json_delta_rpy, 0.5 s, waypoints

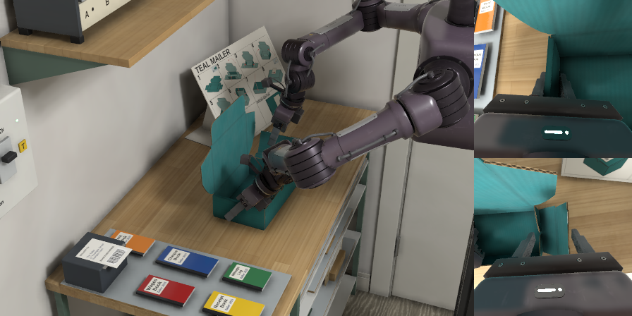R 518 -161 136, 31 -8 -95, -12 -99 5, 74. L 569 111 26, 64 13 -76, -13 -95 -27, 26. Base. Camera 47 1624 1199, 27 -81 -53, -95 -31 -1

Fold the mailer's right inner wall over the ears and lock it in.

{"right": {"position": {"x": -0.2, "y": -94.5, "z": 2.9}, "rotation": {"roll": -11.0, "pitch": -17.0, "yaw": 4.0}}, "left": {"position": {"x": 0.3, "y": 0.8, "z": -12.3}, "rotation": {"roll": -0.1, "pitch": -1.7, "yaw": -0.1}, "grip": 0.23}}
